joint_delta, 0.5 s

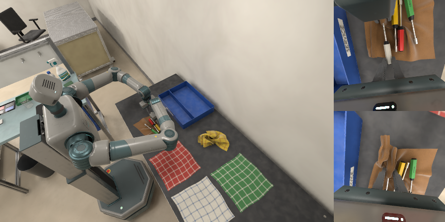R joints 73 17 -93 96 73 -84 -16, 559 -4 18, 0 0 -100, -99 -12 0, 28. L joints 70 34 -87 109 71 -87 -8, 543 137 30, 0 0 -100, -99 -11 0, 21. Torso joints 750. Base. Camera 322 -797 1150, 23 60 -77, 85 -50 -13

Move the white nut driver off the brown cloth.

R491498496493491507497499 L500501501499500501499479 B500500500
